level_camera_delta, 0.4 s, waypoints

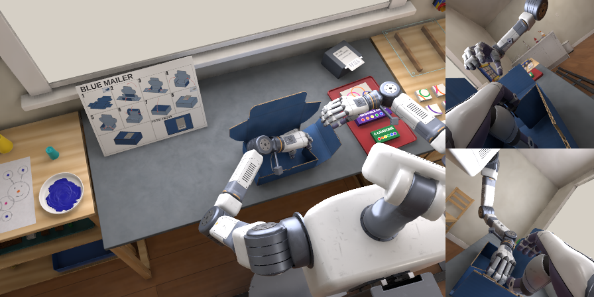R 378 1178 698, -67 70 -23, -67 -71 -23, 56, tips 15 12 124, 21 83 125, 4 83 125, -12 84 122, -27 86 109. L 307 1304 662, 49 86 17, -81 51 -28, 51, tips 15 12 123, 21 -54 126, 4 -54 125, -12 -55 122, -28 -49 110. Base. Camera 1349, 0 89 46, 100 0 0

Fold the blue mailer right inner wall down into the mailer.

R551485520500500497501t500500500i500500500m500500500r500500500l500499500 L501509499501500497497t499498501i500500500m500499500r500500500l499500500 B500500500
